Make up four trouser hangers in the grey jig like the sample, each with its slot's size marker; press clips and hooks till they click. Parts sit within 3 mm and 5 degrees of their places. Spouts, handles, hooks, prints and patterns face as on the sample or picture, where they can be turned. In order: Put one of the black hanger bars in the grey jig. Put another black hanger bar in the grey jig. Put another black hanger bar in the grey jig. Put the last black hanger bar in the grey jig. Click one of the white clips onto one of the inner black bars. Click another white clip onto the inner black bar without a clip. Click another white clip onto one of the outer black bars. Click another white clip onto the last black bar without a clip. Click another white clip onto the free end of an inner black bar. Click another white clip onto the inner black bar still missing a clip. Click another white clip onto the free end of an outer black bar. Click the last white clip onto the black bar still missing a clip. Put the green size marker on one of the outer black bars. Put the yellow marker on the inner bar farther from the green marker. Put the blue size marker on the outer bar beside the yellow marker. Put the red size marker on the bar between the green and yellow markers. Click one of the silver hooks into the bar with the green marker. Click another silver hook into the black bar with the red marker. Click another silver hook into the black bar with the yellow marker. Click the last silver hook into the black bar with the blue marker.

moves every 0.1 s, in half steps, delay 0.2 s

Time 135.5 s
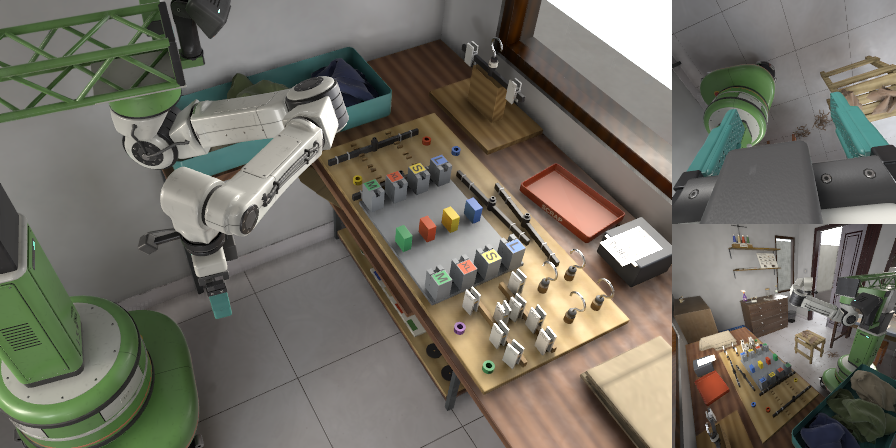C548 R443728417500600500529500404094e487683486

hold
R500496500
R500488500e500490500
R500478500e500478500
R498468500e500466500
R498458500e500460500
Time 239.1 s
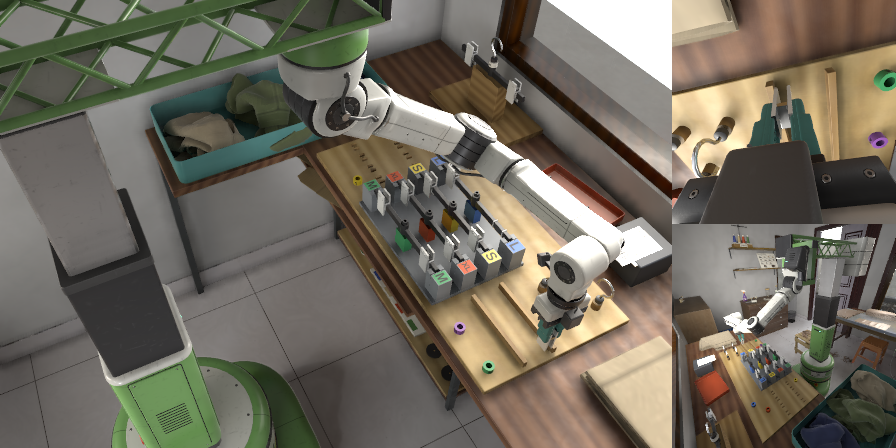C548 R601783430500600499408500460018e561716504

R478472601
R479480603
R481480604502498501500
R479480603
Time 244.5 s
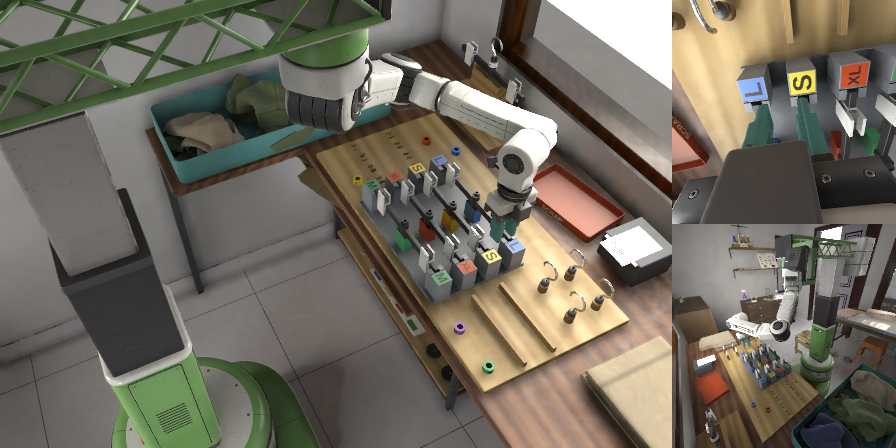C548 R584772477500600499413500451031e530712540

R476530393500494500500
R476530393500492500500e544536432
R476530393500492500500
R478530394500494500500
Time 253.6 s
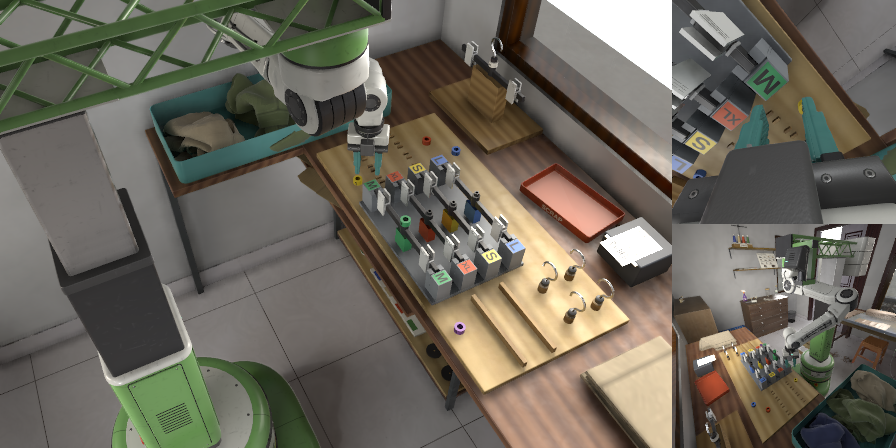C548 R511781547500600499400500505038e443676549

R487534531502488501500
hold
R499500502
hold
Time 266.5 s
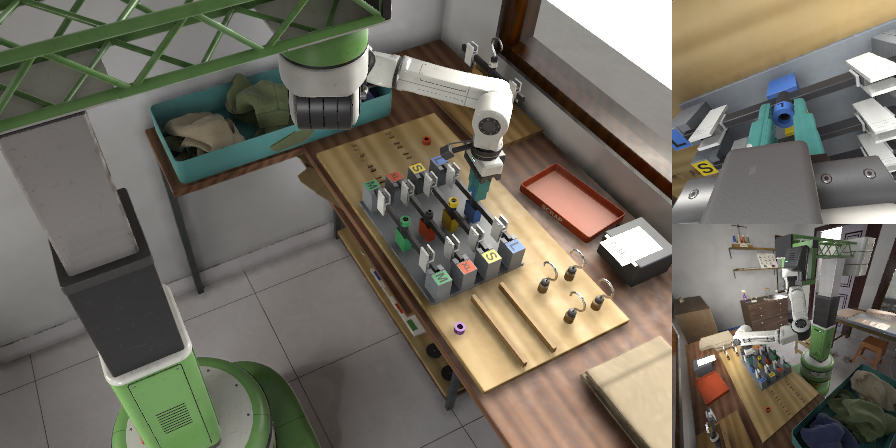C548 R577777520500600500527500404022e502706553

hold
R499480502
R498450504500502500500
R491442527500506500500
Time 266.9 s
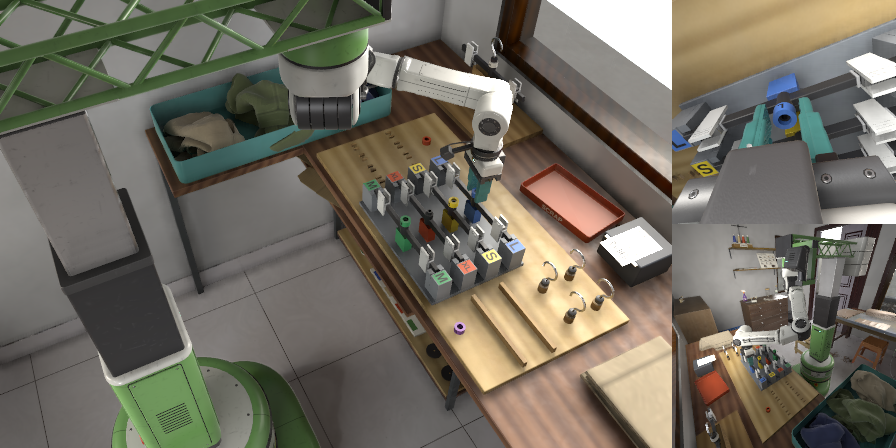C548 R577777520500600500526500404032e502706553

R479464566500512500500
R472490595500516500506e447468517
R468508607500516500500e447474512
R470516608500518500500e452482508
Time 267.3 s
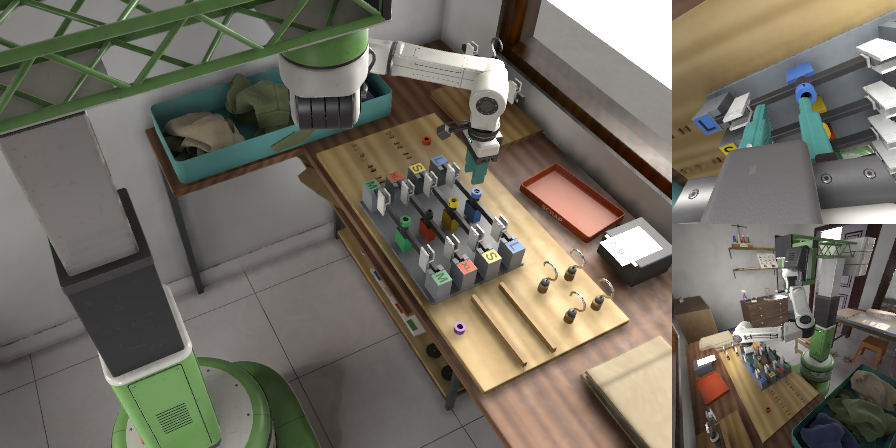C548 R574769532500600500519500402032e495699556

R468518609500518500500e458488504
R468522607500518500500e466492501
R469532605500516500500e474500499
R470540603500516500500e483502498
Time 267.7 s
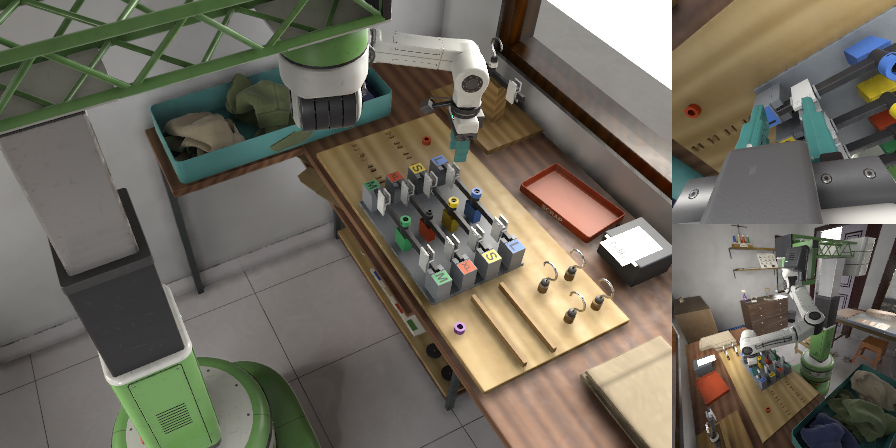C548 R567773555500600500507500400038e487696558

R469542601500518500500
R471542602503518499500
R472544600503516499500
R474540590501514498500
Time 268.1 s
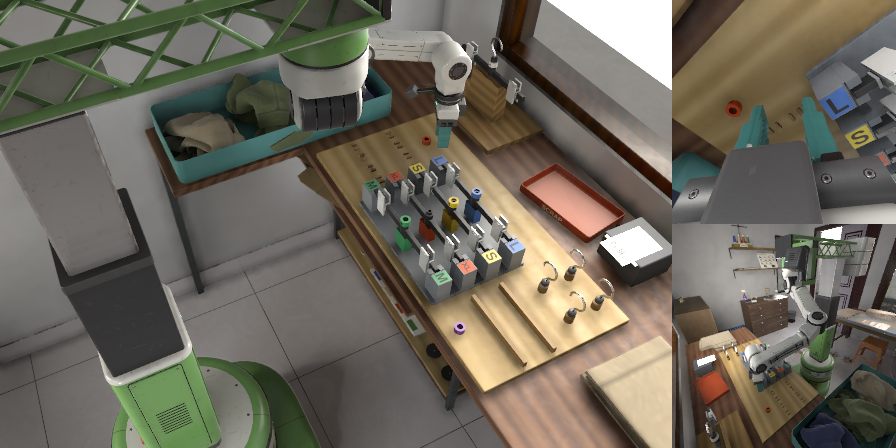C548 R561781576500600499494499400038e485698557

R478534574500514500500
R485522550502510501500
R493510523
hold
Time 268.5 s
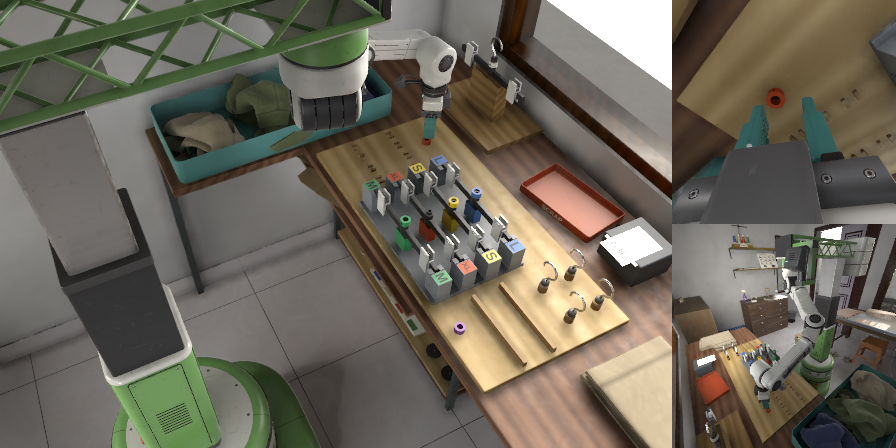C548 R556789592500600499485499401038e488701556

hold
hold
hold
hold
R503522499500500500495e511508496
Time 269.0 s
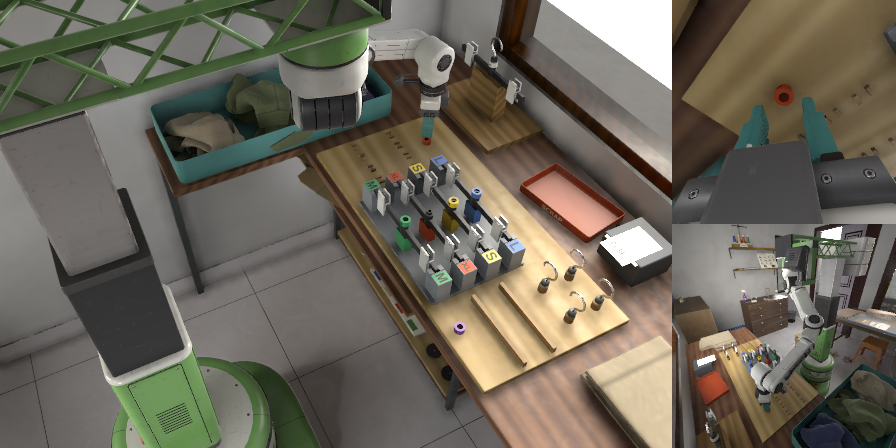C548 R556789593500600500485500401038e488701556

R503544499e518520491
R503552499e521526488
R500542500e516520490
R500524500
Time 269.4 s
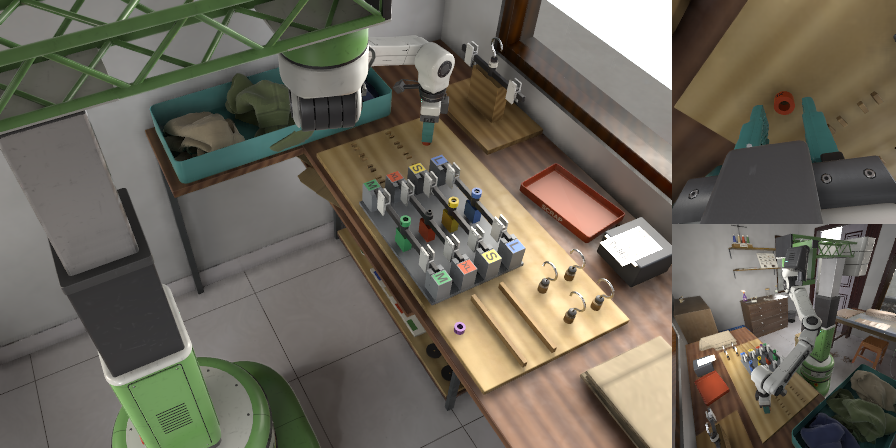C548 R556796593500600500485500401033e491704554

hold
R500500500
R500500500500500500467
hold
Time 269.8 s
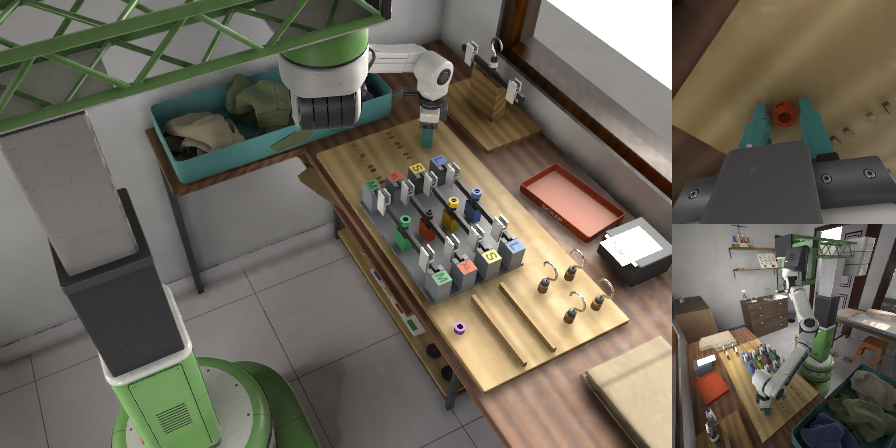C548 R556799593500600500485500401033e492706554

hold
hold
R501494498
R499470488
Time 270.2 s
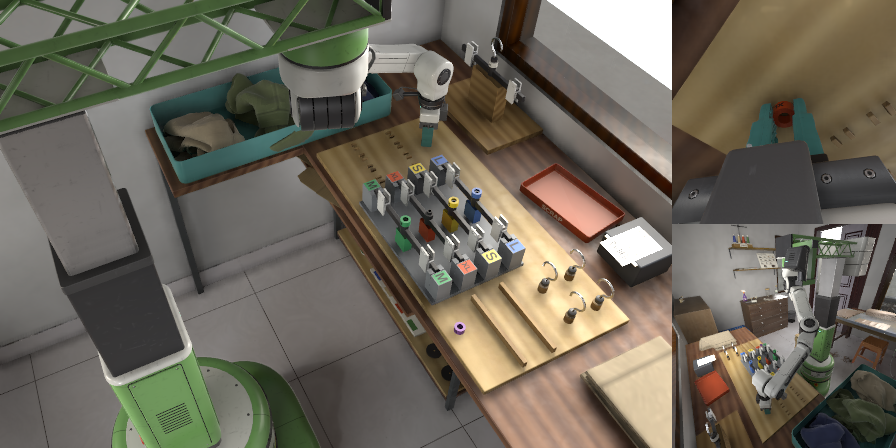C548 R556799593500600500485500401021e493706554

R496444476500498500500
R494434448500496500500
R492438421498494499500e442468510
R491444403498494499500
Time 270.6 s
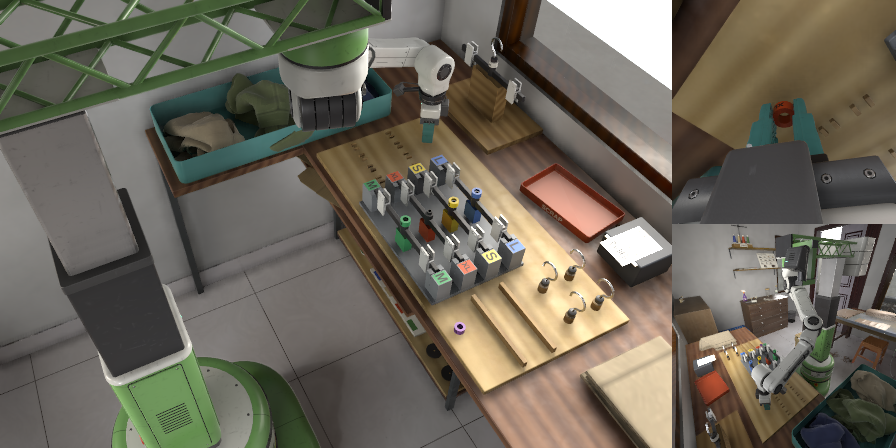C548 R556790587500600500486500401021e486702555

R489446399497492501500
R490452397499492502500
R488458396499492502500
R489462395500494500500e476488499
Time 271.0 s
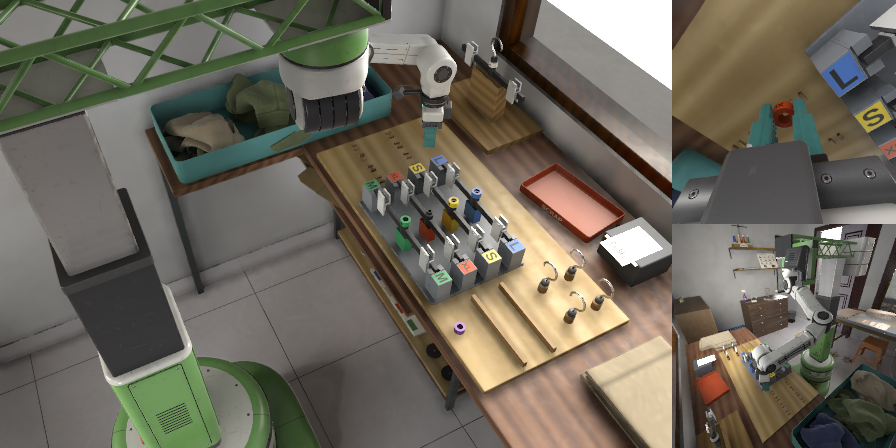C548 R554779567500600500491500400021e475697556

R489466393498494499500e485492499
R490476391497492501500
R489488388497492501500
R490496387499492502500
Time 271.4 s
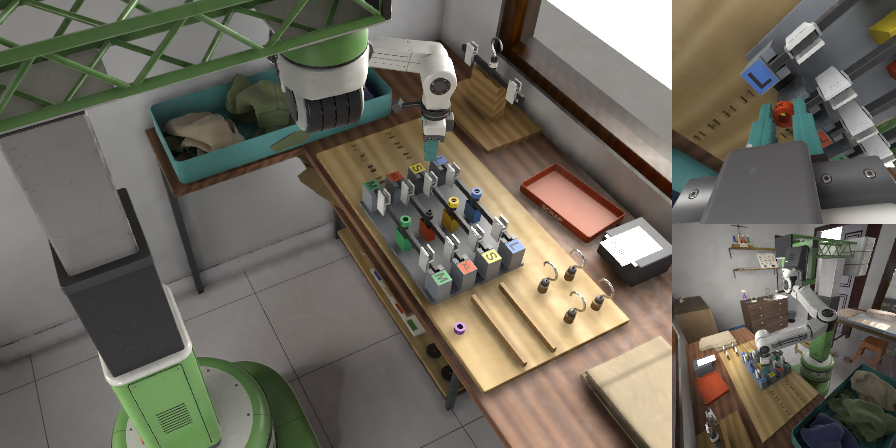C548 R552772545501600500497500400021e471696555

R489500388500492500500
R489502388500492500500
R488504392499492502500
R491502407499494502500
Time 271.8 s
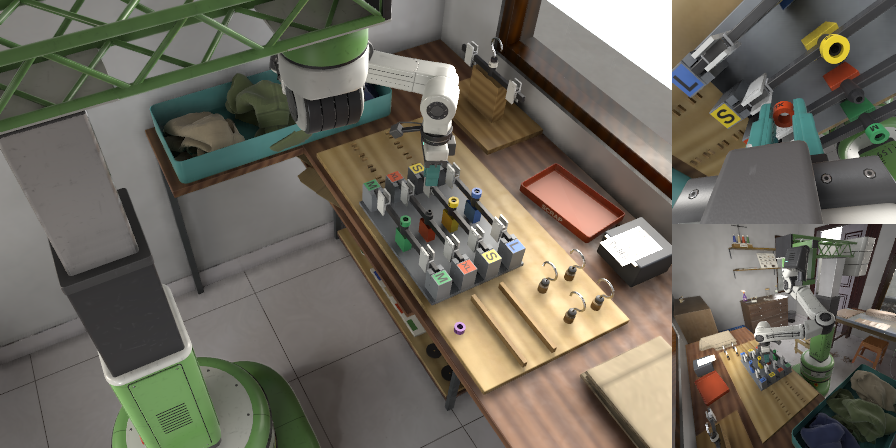C548 R549772521501600500503500400021e474702553

R494502429500496500500
R496500458
hold
hold
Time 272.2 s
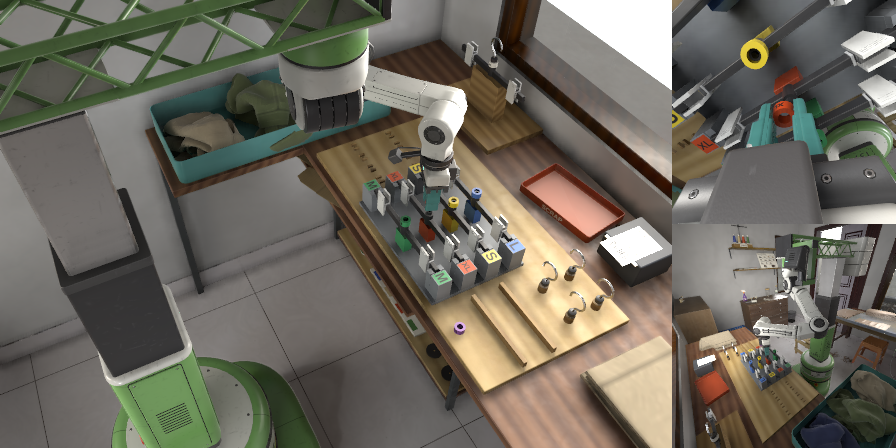C548 R548772506500600500506500400021e479708551

hold
R501508503
R501516503
R500518500
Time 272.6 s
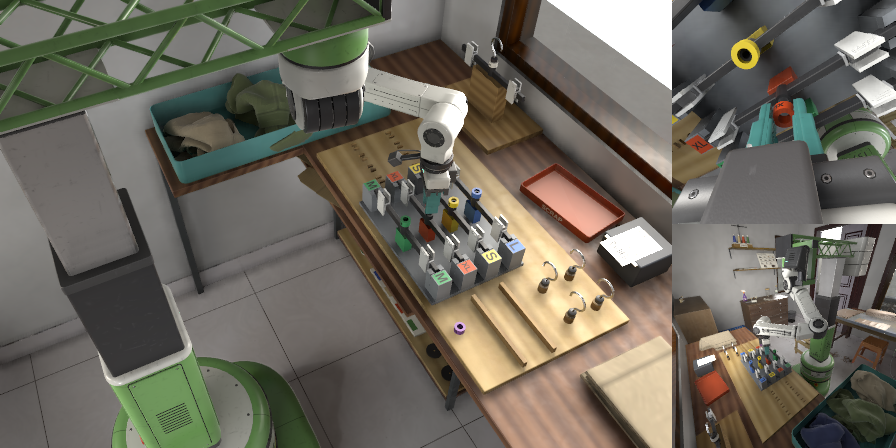C548 R548773506500600500506500400021e479709551

R500514500
R500514500498500499500
R500514500
hold
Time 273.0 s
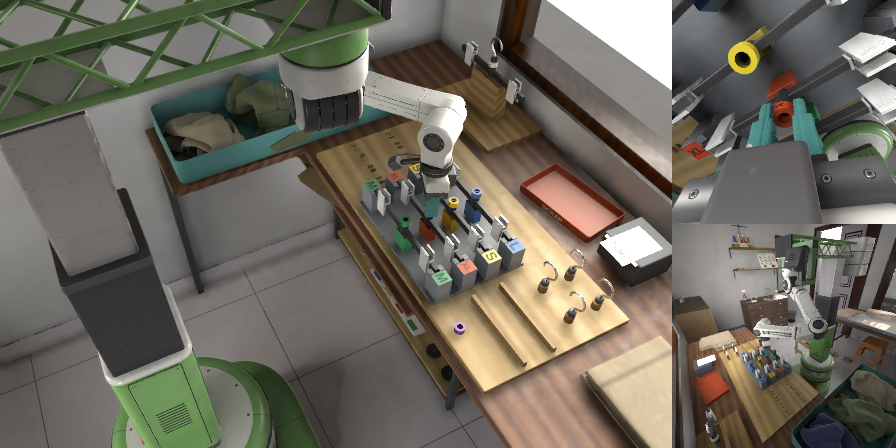C548 R548777506500600500506500400021e478710550

hold
R498502499500500500510
hold
hold
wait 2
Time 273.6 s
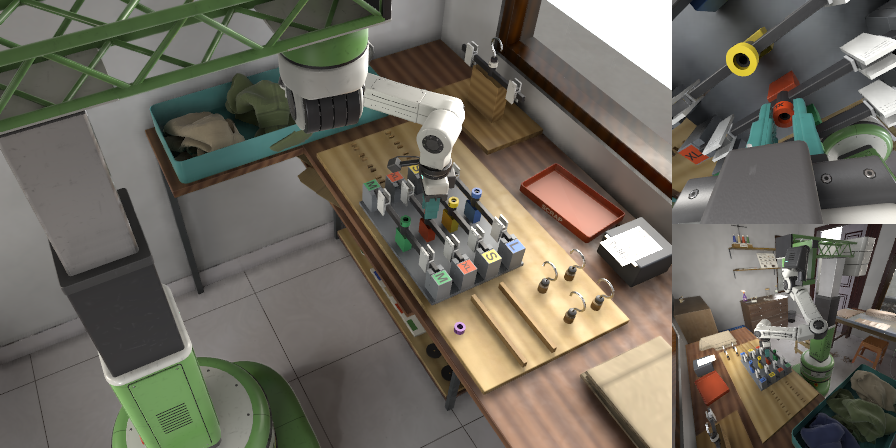C548 R548777506501600499506499400021e478710550

R501500498
R501494498
R504468497500502500500e514482511
R511446492500506500500e525476517
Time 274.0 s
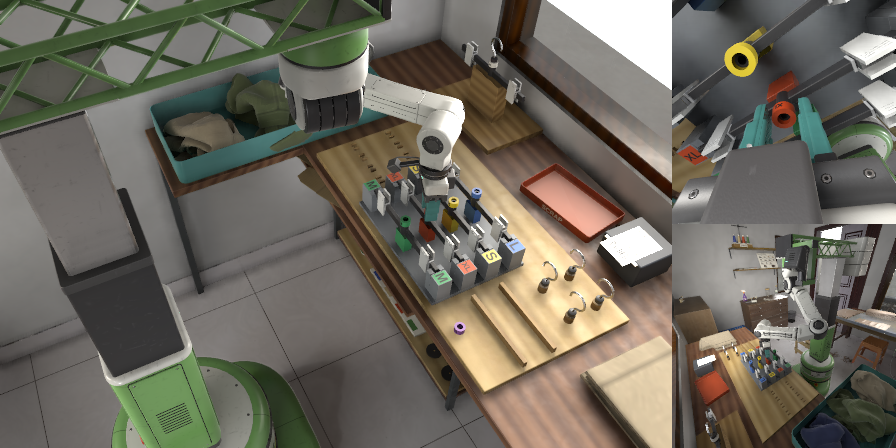C548 R548777506501600499506499400031e478710550

R536452471500516500500
R561474447500528500500
R576494434500536500500
R579502434500538500495
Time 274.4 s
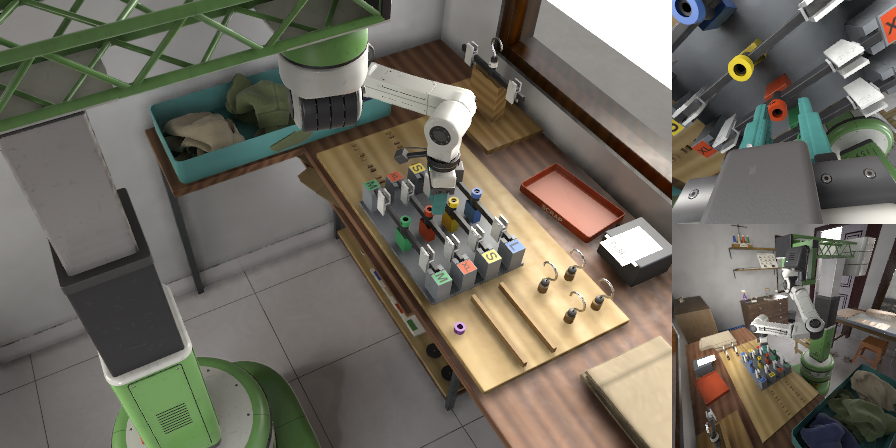C548 R555769500501600499495499400031e490708552

R579506434500538500500
R579506434500538500500
R579506434500536500500
R579506434500536500500e609494459
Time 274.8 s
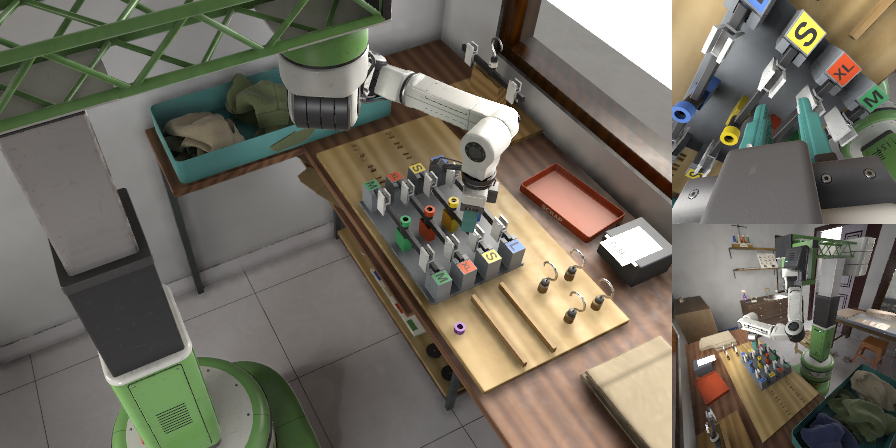C548 R571770487500600499468499405031e515710548

R579506434501538498500e604490455
R579504434499538497500e595488450
R579504434499536497500e589488445
R580506434498536499500
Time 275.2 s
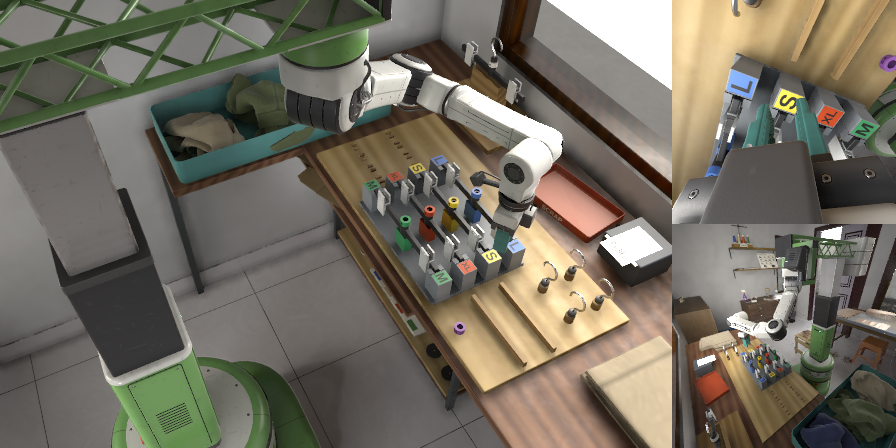C548 R588771473499600500443499418026e537709538

R579506434500538500500
R578506435501538498500
R579506434499536497500
R577506437498536499500
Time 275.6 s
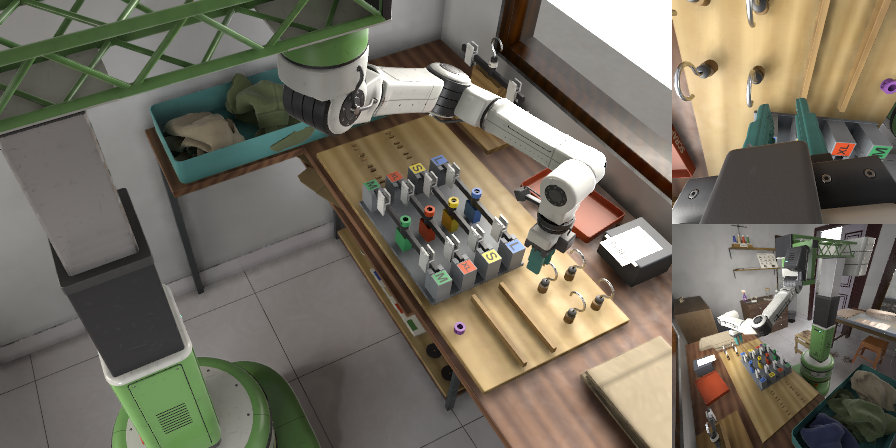C548 R604772459499600500423499436026e555706524

R566506445500532500500e554482433
R551508458501524498500e539484446
R529506476499514497500
hold
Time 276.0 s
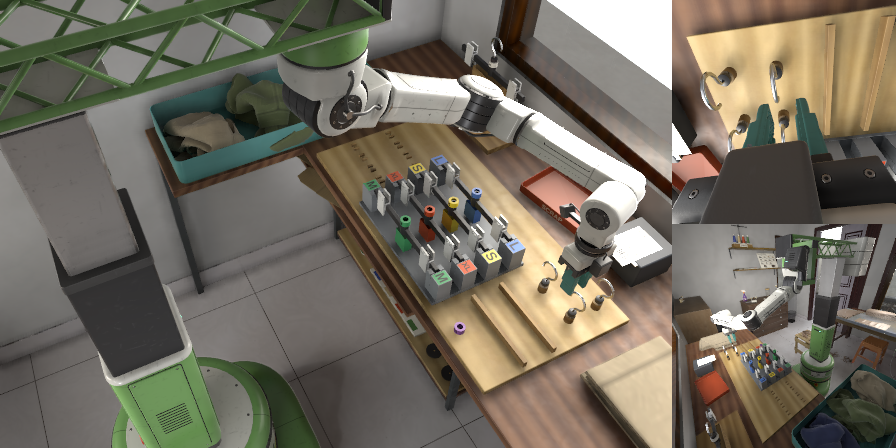C548 R618774447499600500411499454026e566703510

hold
hold
R499522502500500500492
R499544502
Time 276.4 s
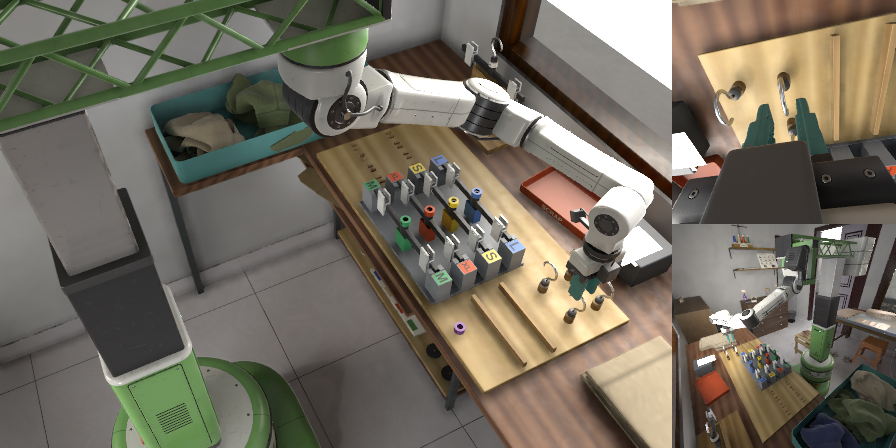C548 R620774446500600499410499457026e567703509

R498560499
R498560499501500498500
R500554500
R499540502
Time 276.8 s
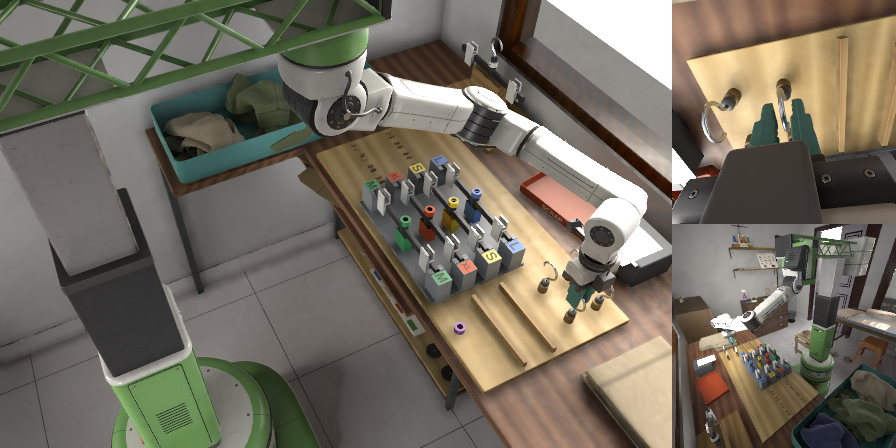C548 R619785446500600500410500457018e565708506

R500524500
R500508500
hold
R500498500500500500482
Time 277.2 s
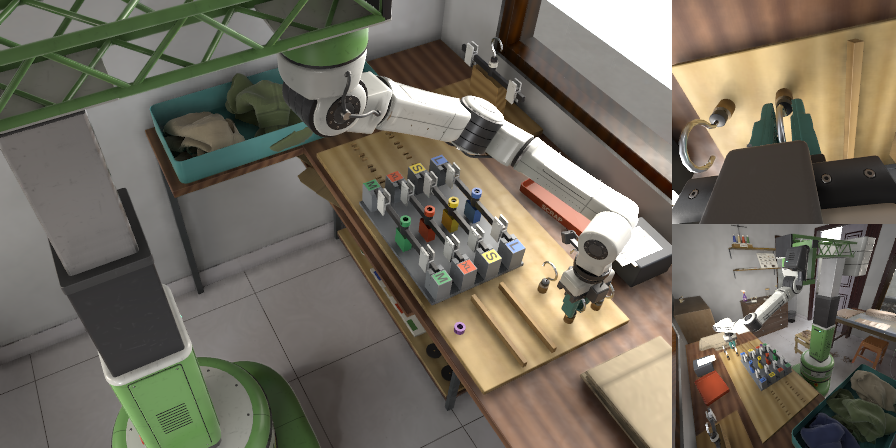C548 R619791446500600500410500457018e564711504

hold
hold
hold
hold
hold
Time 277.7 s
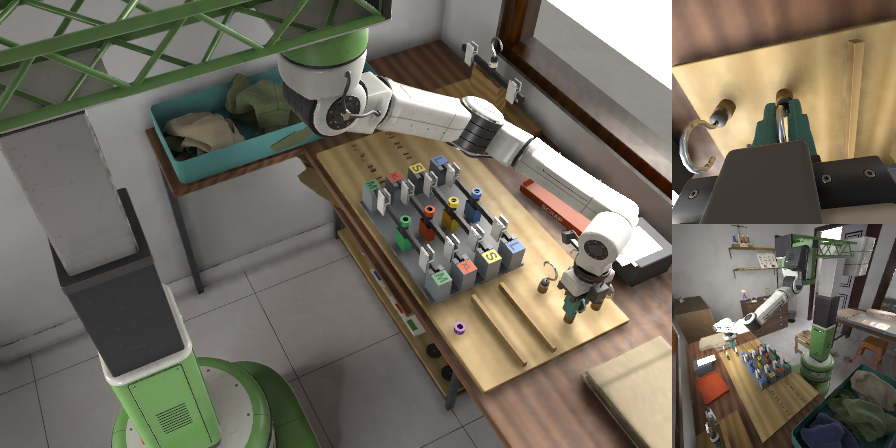C548 R619791446500600500410500457009e564711504

R498494499
R497464501e507480512
R493434505e507468528
R467428522e490472553
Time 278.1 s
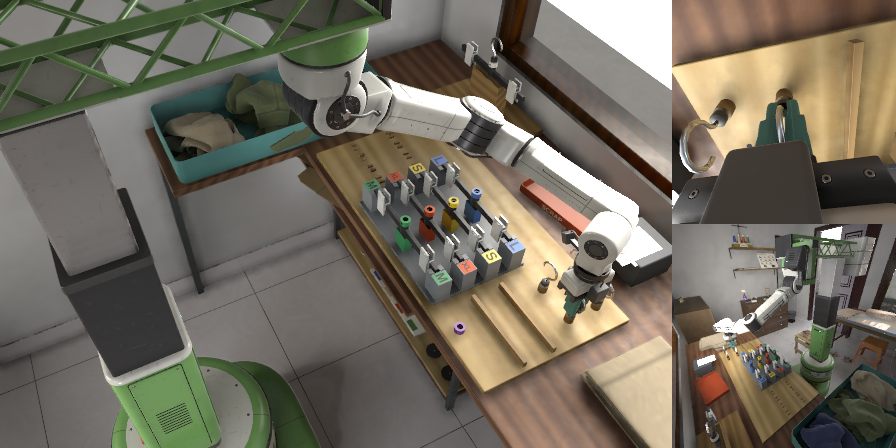C548 R619790446500600500410500457008e565710505

R434440539e465484577
R412456553e447492588
R405464559e436496587
R402472560499500502500e431496584
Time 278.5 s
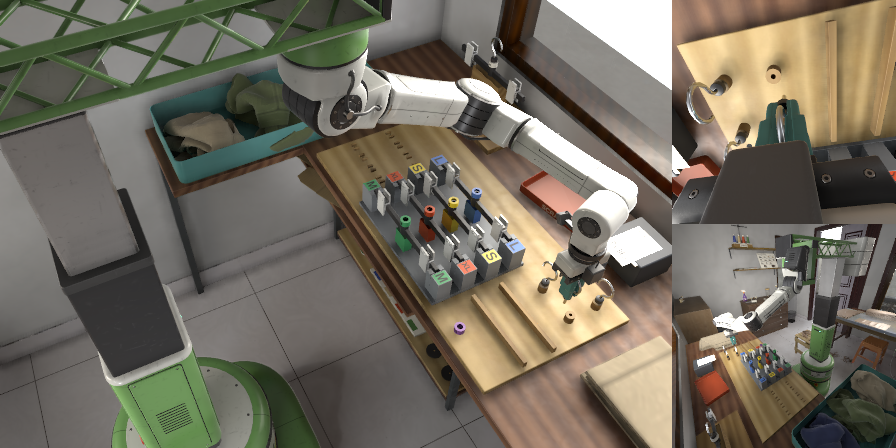C548 R610777452501600500410501457008e559705519

R402472560497500501500e426494580
R402472560e421490577
R402472560e417488571
R402472560e412484567
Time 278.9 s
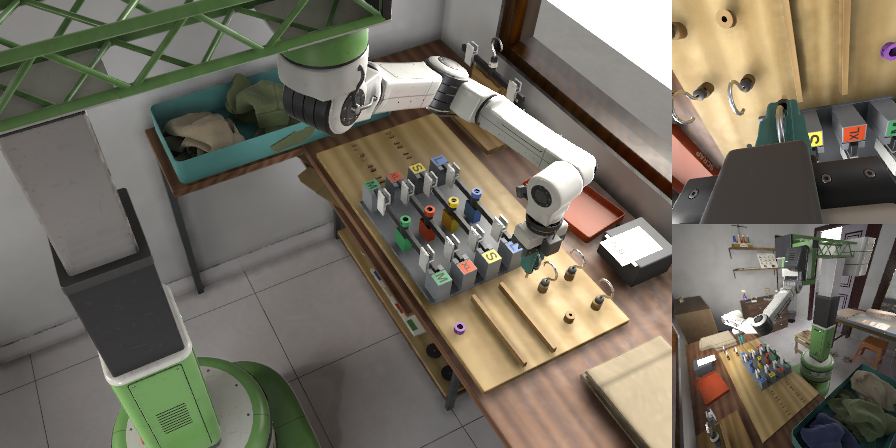C548 R591770464501600499410501457008e543704536

R402472560499498502500e405482563
R400478561e398478560
R400486561498500499500
R400494561
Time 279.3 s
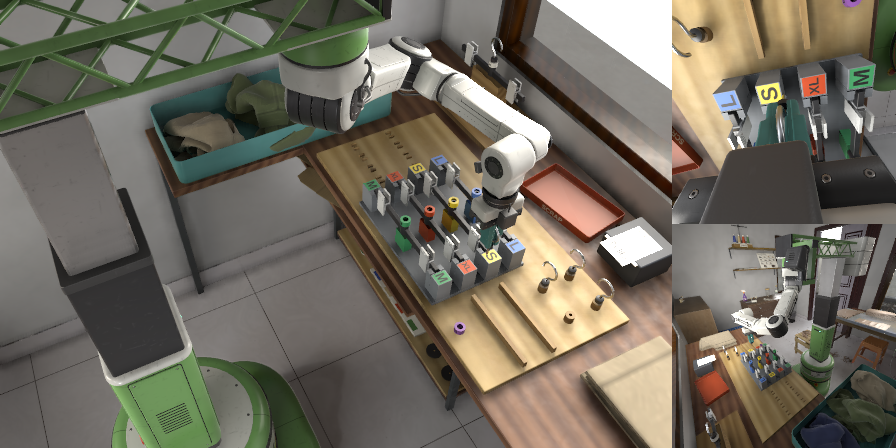C548 R570765477501600498410500456008e524700550

R402496561
R402498561499498502500
R402498560
R416498550
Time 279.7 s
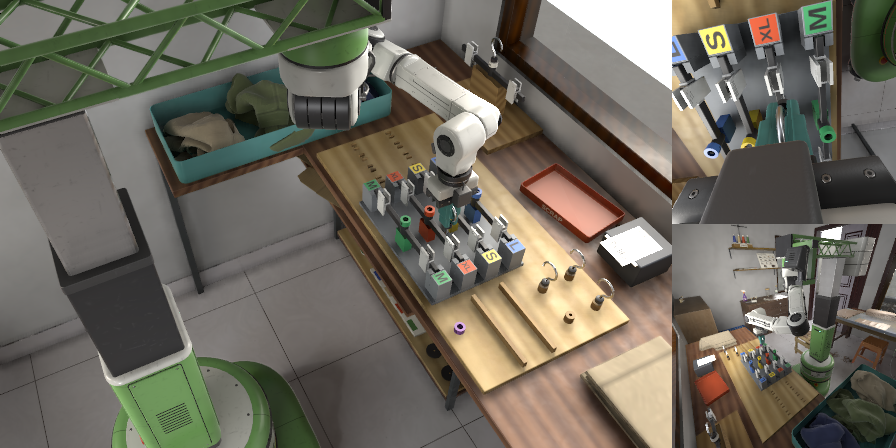C548 R550763489502600497410501456008e497694558

R434498539498500499500
R463500522
hold
R500500500
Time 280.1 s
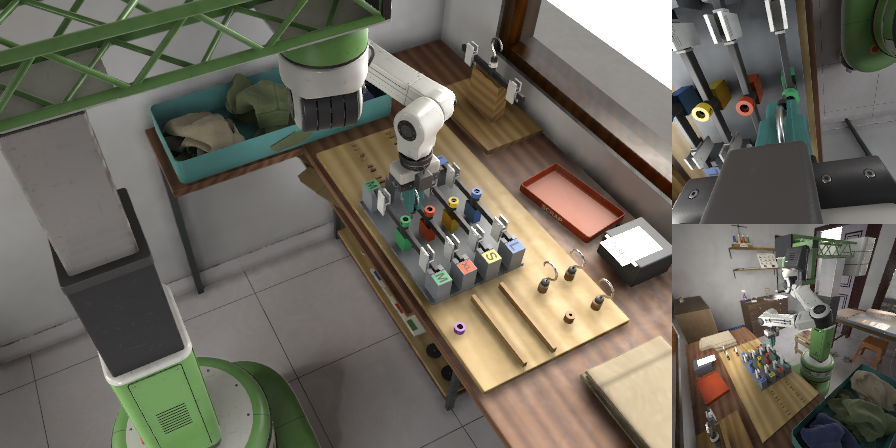C548 R534763499502600496410500455008e475686559

hold
hold
R500510500
R500520500
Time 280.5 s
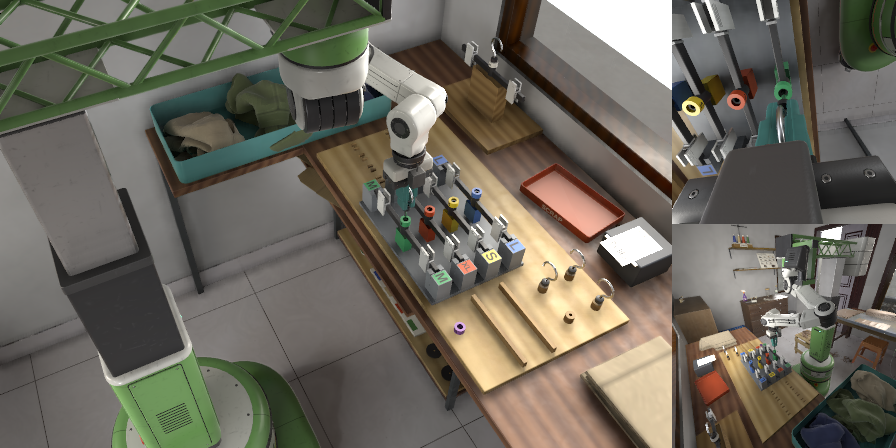C548 R533763499502600496410500456008e475686559

R500522500
R500520500
R500522500
R500526500
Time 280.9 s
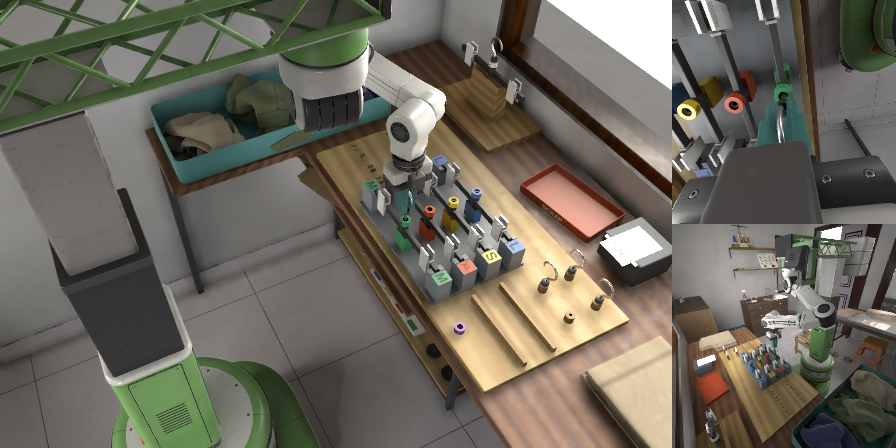C548 R533767499502600496410500456008e475688559

R500530500
R500530500
R500522500
hold
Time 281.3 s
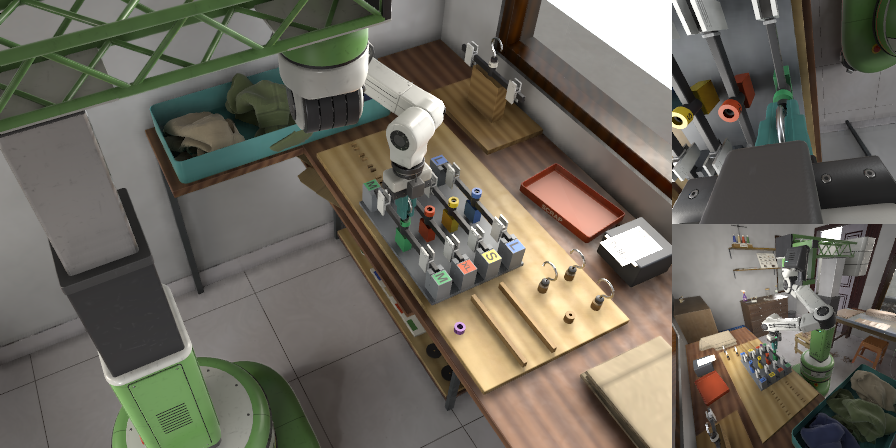C548 R533772499502600496410500456008e476691558

R499520502497500501500
hold
hold
R499510502
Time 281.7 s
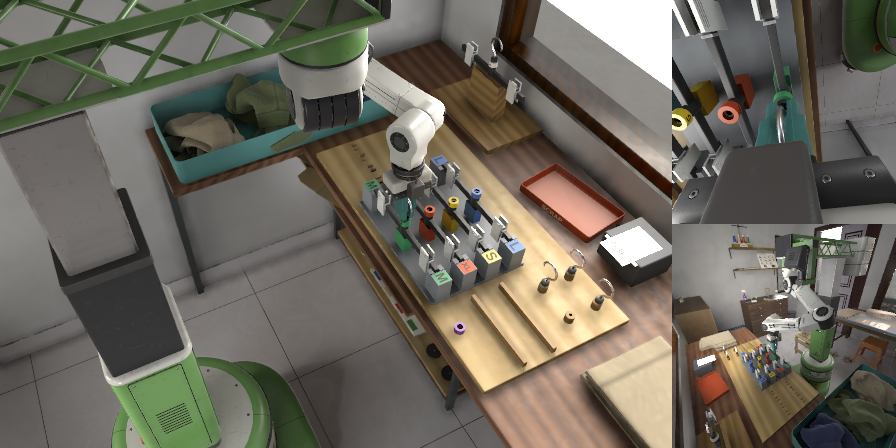C548 R533772499502600496410500456008e476691558

R500502500498500499518
hold
R500500500
hold
hold
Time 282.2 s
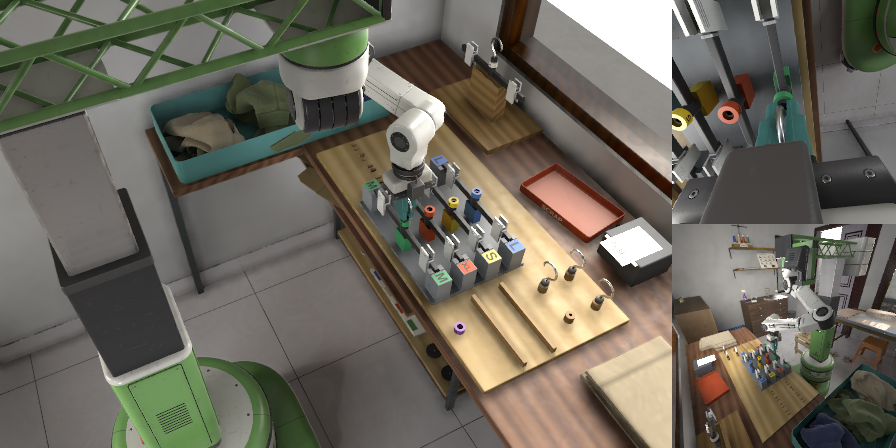C548 R533772499502600497410500456008e476691558

hold
R502500496
R516500472
R534500443
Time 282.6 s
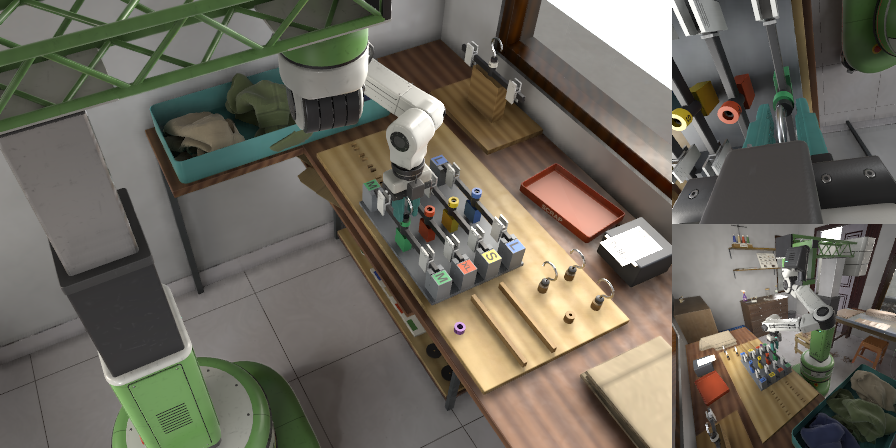C548 R533772499502600496410500456026e476691558

R555502422502500501500
R570502418
R585502425502500501500
R594502439502500501500
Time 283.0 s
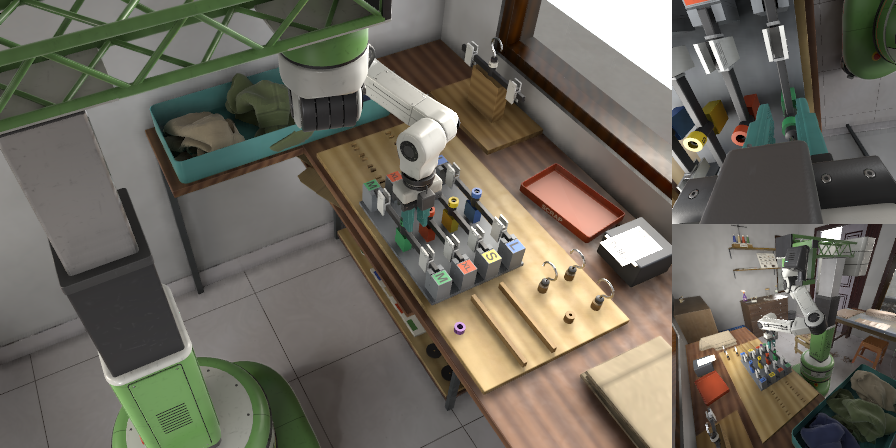C548 R542772487502600496410500456026e496703555

R602504449502500501500
R607504458502500501500
R610502466
R611502472
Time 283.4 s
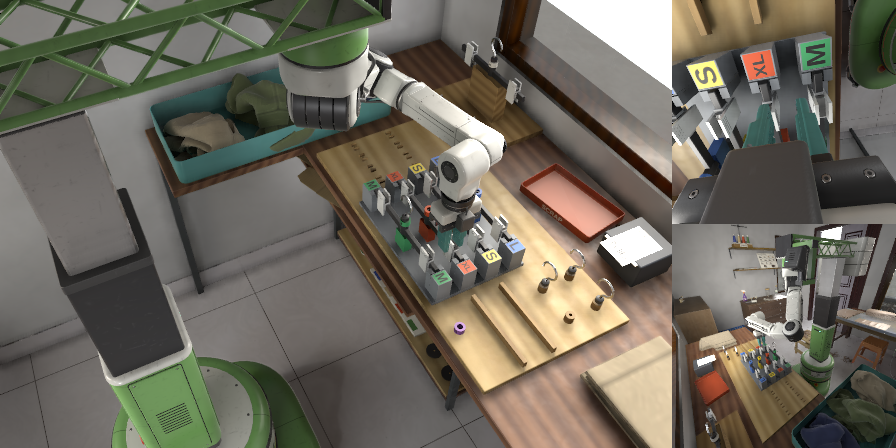C548 R562773475501600498410500456026e520711545

R613502477503500499500
R613502481
R615502487
R612502489501500498500
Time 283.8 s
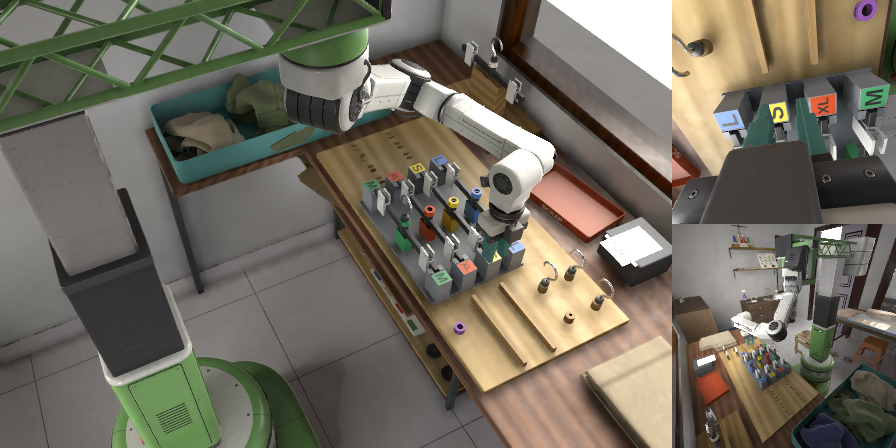C548 R585773469500600499410499456026e538711535

R597502491
R576504494501500498500e548484465
R545502499
R517500502501500498500
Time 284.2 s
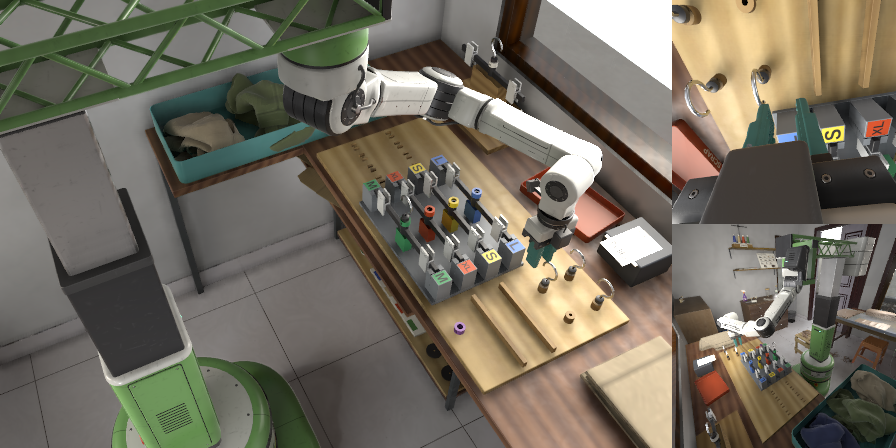C548 R606774466499600500410499456026e551709526

hold
hold
hold
R499522502500500500492
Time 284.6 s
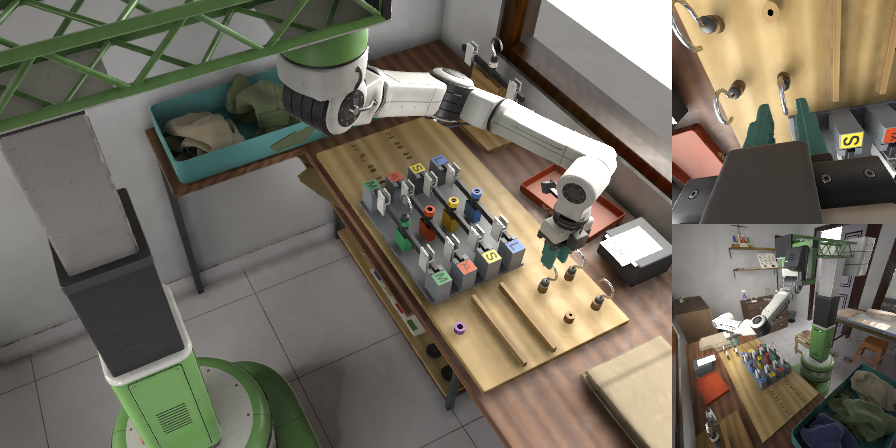C548 R610774466500600500410500455026e552708525

R499546502
R500560500
R500560500
R500554500501502498500
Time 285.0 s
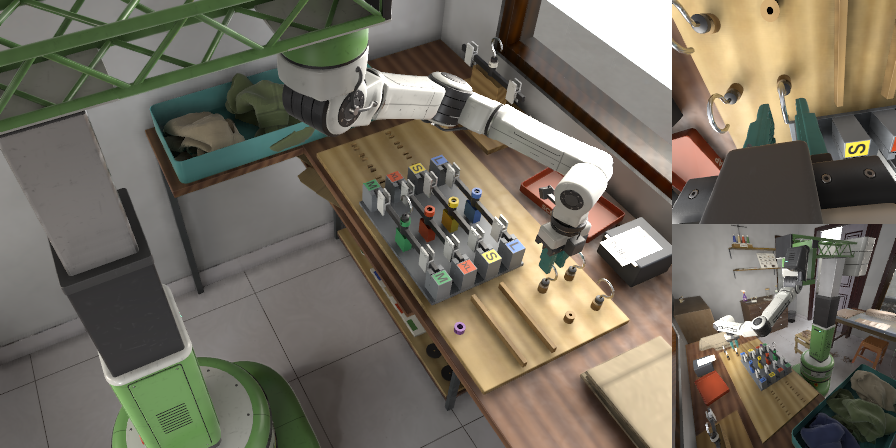C548 R610782467499600500410500455018e551711524

R500542500
R500524500
hold
hold
